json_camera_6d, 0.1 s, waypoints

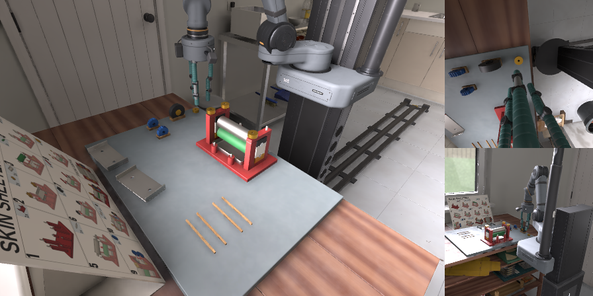R -79 -177 853, -3 80 60, 27 -57 78, 41. Base. Camera 467, 3 -80 -60
{"arm": {"position": [-0.079, -0.177, 0.853], "rotation": [-0.962, -0.182, 0.203, 0.271, -0.569, 0.776], "gripper": 0.041}, "base": [0.000, 0.000, 0.000]}

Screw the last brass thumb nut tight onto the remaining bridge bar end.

{"arm": {"position": [-0.089, -0.175, 0.877], "rotation": [-0.985, -0.123, 0.122, 0.171, -0.583, 0.794], "gripper": 0.041}, "base": [0.000, 0.000, 0.000]}
